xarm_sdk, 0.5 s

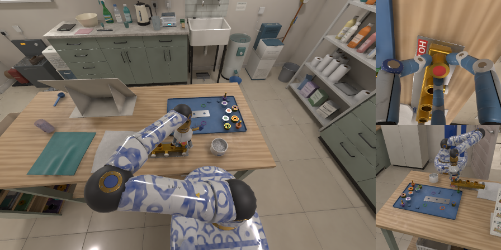R 359 144 939, 1 0 -100, -96 29 0, 27, tips 0 -20 145, 19 11 146, -19 11 146. Base. Head -4 54. Camera 13 146 1587, 59 -4 -81, -7 -100 0
arm.set_servo_cartesian([359.0, 144.3, 938.7, -179.7, 0.2, -107.1])
arm.set_gripper_position(159)
arm.move_thumb(0.0, -19.8, 145.4)
arm.move_index(19.3, 11.1, 145.9)
arm.move_middle(-19.1, 10.9, 146.4)
base.move(0.0, 0.0, 0.0)
head.move(-4.0, 54.0)

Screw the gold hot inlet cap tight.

arm.set_servo_cartesian([358.6, 142.3, 940.9, -179.9, -0.1, -76.8])
arm.set_gripper_position(216)
arm.move_thumb(0.0, -24.1, 145.4)
arm.move_index(22.7, 12.7, 146.0)
arm.move_middle(-23.4, 14.0, 146.2)
base.move(0.0, -0.1, 0.0)
